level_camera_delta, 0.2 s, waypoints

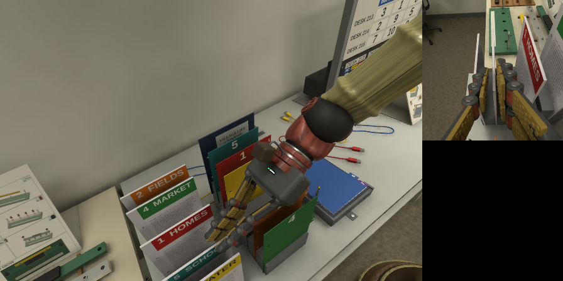R -37 389 178, -72 53 -45, -52 0 85, 12. Base. Camera 630, -10 65 75, 99 15 0

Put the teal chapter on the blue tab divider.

R492516495500500501500 B500500500
